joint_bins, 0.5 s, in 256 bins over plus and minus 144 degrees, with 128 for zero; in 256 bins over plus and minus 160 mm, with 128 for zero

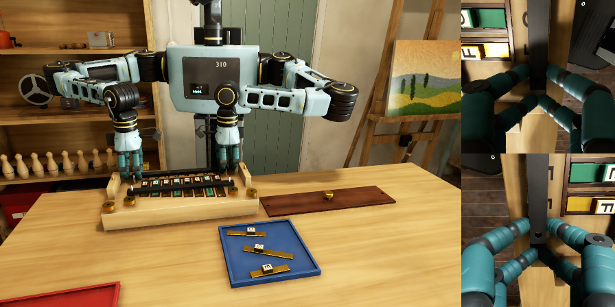R joints 84 56 -90 120 84 -87 48, 406 -187 65, 0 0 -100, 96 28 0, 13, tips 19 -15 131, 19 15 131, -19 6 128, -19 -6 128. L joints 76 38 -84 128 -101 95 -75, 331 76 64, 1 0 -100, -96 -27 -1, 13, tips 19 15 131, 19 -15 131, -19 -6 128, -19 6 128. Torso joints 633. Base. Camera 1091 152 442, -91 -8 -40, -9 100 1

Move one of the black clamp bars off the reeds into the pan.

131 128 131 128 132 124 128 62 128 121 128 128 133 127 128 140 130 128 118 130 131 128 132 128 133 131 128 60 128 135 128 128 123 128 128 118 130 128 140 129 128 128 128 128
